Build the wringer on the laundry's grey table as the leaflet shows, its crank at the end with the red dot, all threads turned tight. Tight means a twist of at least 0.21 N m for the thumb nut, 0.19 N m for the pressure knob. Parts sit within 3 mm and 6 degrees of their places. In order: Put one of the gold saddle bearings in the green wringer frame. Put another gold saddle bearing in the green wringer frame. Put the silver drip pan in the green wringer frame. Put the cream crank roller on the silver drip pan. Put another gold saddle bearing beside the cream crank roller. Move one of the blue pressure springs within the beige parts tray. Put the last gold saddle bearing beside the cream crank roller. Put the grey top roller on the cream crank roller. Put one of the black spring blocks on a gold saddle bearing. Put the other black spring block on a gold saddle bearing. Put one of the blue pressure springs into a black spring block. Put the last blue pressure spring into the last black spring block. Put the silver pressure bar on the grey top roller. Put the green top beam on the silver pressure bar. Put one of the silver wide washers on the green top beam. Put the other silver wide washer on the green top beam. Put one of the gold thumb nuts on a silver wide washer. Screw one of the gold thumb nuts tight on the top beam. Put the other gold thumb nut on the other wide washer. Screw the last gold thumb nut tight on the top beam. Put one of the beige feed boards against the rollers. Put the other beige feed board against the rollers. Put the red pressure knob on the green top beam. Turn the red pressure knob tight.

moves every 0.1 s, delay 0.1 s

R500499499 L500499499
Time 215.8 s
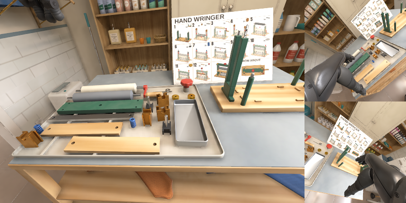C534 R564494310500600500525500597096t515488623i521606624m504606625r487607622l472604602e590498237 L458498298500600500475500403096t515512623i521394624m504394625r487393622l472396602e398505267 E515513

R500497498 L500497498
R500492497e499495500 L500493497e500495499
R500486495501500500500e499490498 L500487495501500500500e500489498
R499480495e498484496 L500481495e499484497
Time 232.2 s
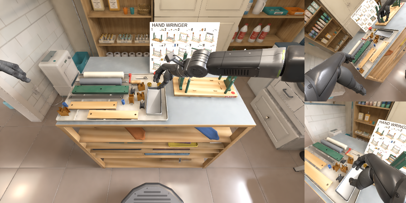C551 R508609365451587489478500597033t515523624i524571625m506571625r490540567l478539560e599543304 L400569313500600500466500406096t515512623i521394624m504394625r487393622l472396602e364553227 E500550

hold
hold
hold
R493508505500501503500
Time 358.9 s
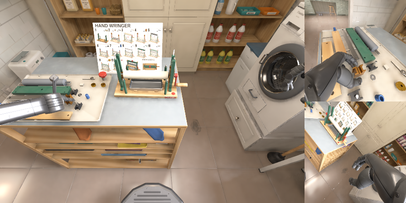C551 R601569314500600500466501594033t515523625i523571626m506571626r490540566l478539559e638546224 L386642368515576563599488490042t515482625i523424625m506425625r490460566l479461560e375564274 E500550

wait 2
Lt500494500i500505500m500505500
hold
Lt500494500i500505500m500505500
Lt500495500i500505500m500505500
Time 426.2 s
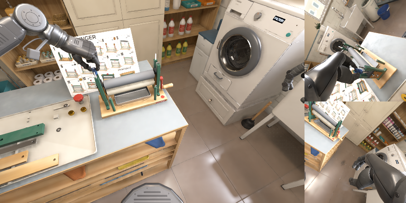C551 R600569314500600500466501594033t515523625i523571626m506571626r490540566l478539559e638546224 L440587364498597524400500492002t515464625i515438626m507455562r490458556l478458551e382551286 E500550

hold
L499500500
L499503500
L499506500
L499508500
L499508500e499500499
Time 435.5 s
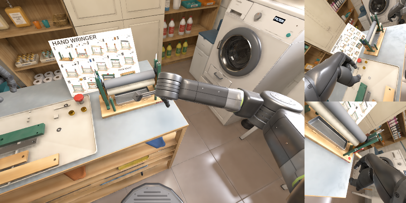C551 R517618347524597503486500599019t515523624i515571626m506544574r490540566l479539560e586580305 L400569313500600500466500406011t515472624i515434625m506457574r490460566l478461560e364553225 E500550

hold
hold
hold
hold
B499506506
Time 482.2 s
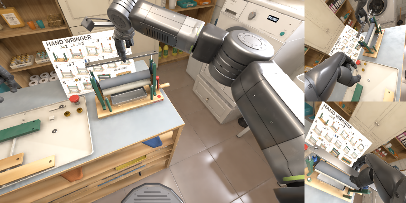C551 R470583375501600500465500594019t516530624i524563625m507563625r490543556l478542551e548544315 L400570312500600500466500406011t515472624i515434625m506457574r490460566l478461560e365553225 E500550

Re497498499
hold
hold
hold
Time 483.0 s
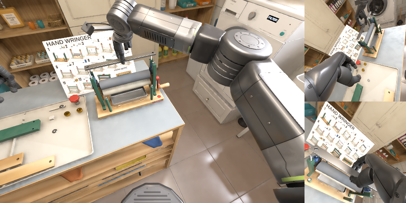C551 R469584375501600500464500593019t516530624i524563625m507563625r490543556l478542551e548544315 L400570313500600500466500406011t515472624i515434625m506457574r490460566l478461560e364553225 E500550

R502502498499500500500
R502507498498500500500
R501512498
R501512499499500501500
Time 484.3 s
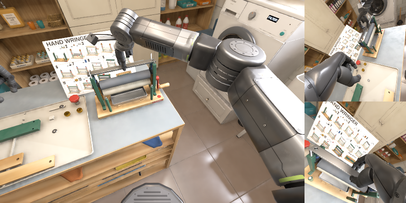C551 R469592375500600498464502593019t515530624i524563625m507563625r490543556l478542551e548549315 L400569313500600500466500406011t515472624i515434625m506457574r490460566l478461560e364553225 E500550

R501505499
hold
hold
hold
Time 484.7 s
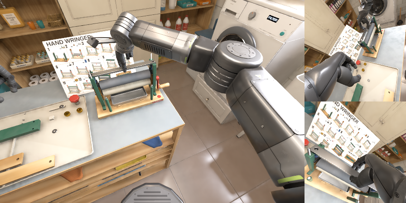C551 R469595376501600498465503594019t515530624i524563625m507563625r490543556l478542551e547550315 L400569312500600500466500406011t515472624i515434625m506457574r490460566l478461560e364553225 E500550

hold
hold
R501500499500500499500
R501502498
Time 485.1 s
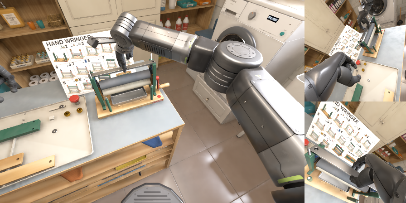C551 R469595376501600498465502594019t516530624i524563625m507563625r490543556l478542551e547550315 L400569313500600500466500406011t515472624i515434625m506457574r490460566l478461560e364553225 E500550

R501502498499499499500
hold
R501497499500500500500
hold
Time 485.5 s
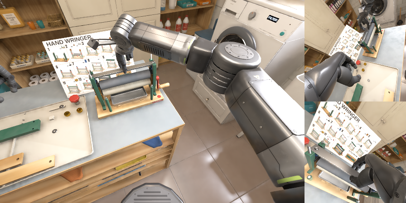C551 R469596375502600497464504593019t516530624i524563625m507563625r490543556l478542551e547551315 L400569313500600500466500406011t515472624i515434625m506457574r490460566l478461560e364553225 E500550

hold
hold
R501499499t502515496i499493498m499492497
Rt499500500i500499500m500499500
Rt500499500i500501500m500501500
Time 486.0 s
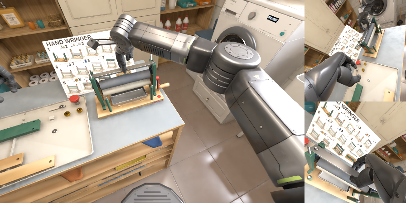C551 R469596376502600497464503593020t516529624i524563625m507563625r490543556l478542551e547551315 L400569313500600500466500406011t515472624i515434625m506457574r490460566l478461560e364553225 E500550

Rt500499500i500502500m500502500
Rt500499500i500502500m500502500
Rt500498500i500503500m500503500
Rt500495500i500505500m500505500r500498503l501498502
Rt500496500r500497504l500499503
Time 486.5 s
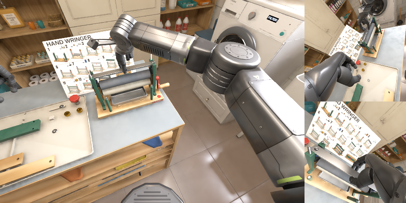C551 R469596376502600497464503593026t515526625i524567626m507567626r490543556l478542551e546551315 L400569313500600500466500406011t515472624i515434625m506457574r490460566l478461560e364553225 E500550

Rt500498500m499503500r500498506l501498506
Rl500500504
Rl500500502
Rr500500502l500500502
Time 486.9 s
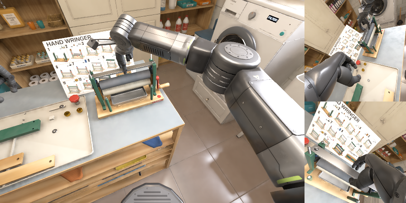C551 R469596376502600497464503593033t515523625i524570626m506571626r490540562l478540556e546551315 L400569313500600500466500406011t515472624i515434625m506457574r490460566l478461560e364553225 E500550

Rr500500502
Rr500500502
Rr500500502l500500501
Rr500500502
Lt500504501i500495501m500500504
Rl501499501 Lt500516502i500481502m499495522
Lt500528502i505469501m498473544
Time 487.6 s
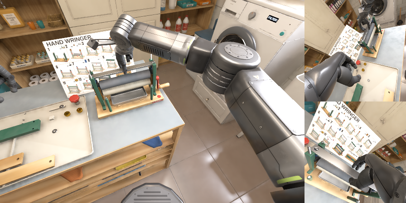C551 R469596376502600497464503593033t515523625i524570626m506571626r490540566l478540559e546551315 L400569313500600500466500406012t515473624i515433626m506457575r490460566l478461560e364553225 E500550

Lt501532499i505471499m498448545
Lt500526496i506479496m501444527
Li505490497m502467507
Lm502482500
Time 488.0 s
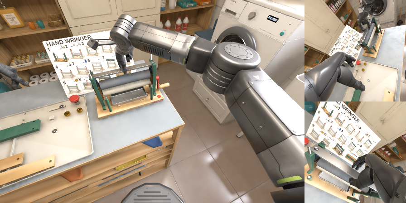C551 R469596376502600497464503593033t515523625i524570626m506571626r490540566l479539560e546551315 L400569313500600500466500406085t515506625i520400626m504411625r490460566l478461560e364553225 E500550

Lm501493500
hold
hold
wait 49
R504483497 L489510500500496500500t500489502i500503500m500505500
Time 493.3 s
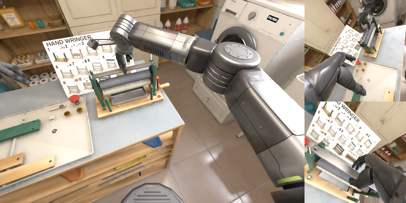C551 R469596376502600497464503593033t515523625i524570626m506571626r490540566l479539560e546551315 L400569313500600500466500406096t515513623i524398626m506394625r490460566l478461560e364553225 E500550

R509469495e508482500 L475521500500492500500t500484502i500509500m500511500
R525467488e528480501 L462532500500489500500t500485501m500512500
R541479479e548487501 L458536500501487500500t500491500i500505499m500512500e503500483
R553487475 L457537501501486501500t500497500m500505500e503502479
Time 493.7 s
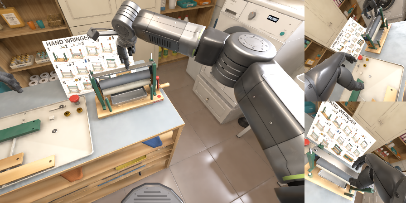C551 R475587373502600498464503593033t515523625i524570626m506571626r490540566l479539560e551546316 L390579313501600499477500403075t515497625i523407626m506405625r490460566l478461560e365554220 E500550

R556492474500500500500 L458538501500486501500t500499500i500503500m500505500e503503484
R557492474 L456538501501486501500e503501487
R554492474 L455538501501487500500m500502500e502500492
R554492474499500500500 L455538501501487500500t500499500i500499500m500501500e500499496
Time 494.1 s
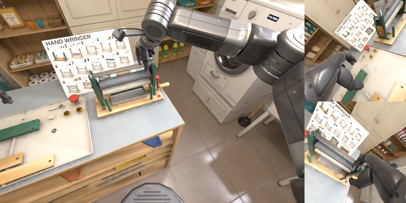C551 R495583363502600499465502593033t515523625i524570626m506571626r490540566l479539560e575543314 L372593314500600500496500400069t515495625i523410626m506411625r490460566l478461560e366554213 E500550

R554492474 L455538502500486500500t500494500i500501500m500503500r500500498l501500498e499499502
R555492475 L456538502500486501500t500501500i500498500m500501500r501500500l501500500e498498506
R556493475500500500500 L456539502500486501500t500497500i500501500m500502500l501500500e497499509
R556493474 L456538502501486501500t500503500i500502500m500498500r500500501l500500501e496499513
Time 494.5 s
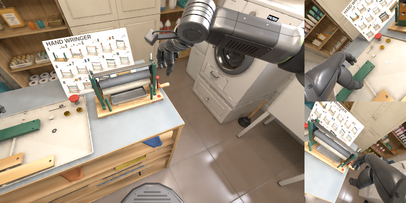C551 R516580353502600499465502594033t515523625i524570626m506571626r490540566l479539560e596543306 L354609314501600500514499401066t515493625i523409626m506413625r490460565l479461559e366553213 E500550

R555492474 L456537502501486501500e495499517
R555492474499500500500 L456538503500486501500e495500521
R555492475 L457538503500487501500
R555493475 L468537503500490501500
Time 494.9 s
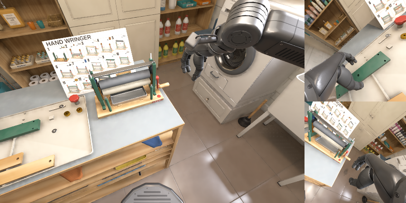C551 R537577343501600499465501594033t515523625i524570626m506571626r490540566l479539560e615544292 L336624315500600500532500405068t515495625i523412626m506412625r490460566l479461560e365553220 E500550

R555493475 L480533502501494501500
R555493475500500500500 L492521501501497500500
R555492475e529504444 L498508501
R555492475e525504442
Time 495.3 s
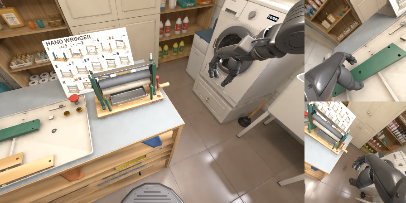C551 R558574333501600500465501594033t515523625i524570626m506571626r490540566l479539560e629546272 L328636315501600500539500408068t515495625i523412626m506411625r490460566l479461560e364553228 E500550

R554492475e519503442
R554493475
R553492476500500501500
R555492476
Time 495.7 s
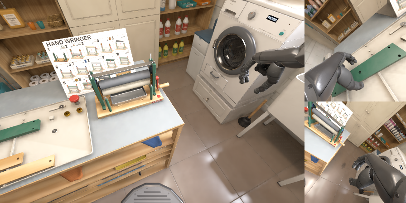C551 R581571322501600500465500594033t515523625i524570626m506571626r490540566l479539560e638549244 L328636316500600501539500408068t515495625i523412626m506411625r490460566l479461560e363554229 E500550

R554493476
R548494479
R540495483
R523497491
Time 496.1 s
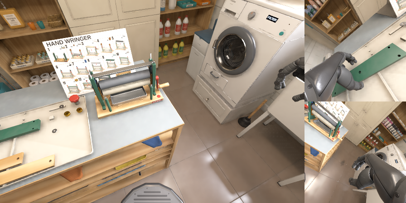C551 R598569315500600500465500594033t515523625i524570626m506571626r490540566l479539560e639551230 L328636316500600501539500408068t515495625i523412626m506411625r490460566l479461560e363554229 E500550

R510499498
hold
R500500502 L500500501
hold
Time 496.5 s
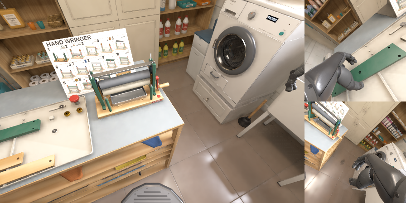C551 R602568313500600500465500594033t515523625i524570626m506571626r490540566l479539560e638552226 L328636316500600501539500408068t515495625i523412626m506411625r490460566l479461560e363554229 E500550

hold
hold
R501501503 L501500502
hold
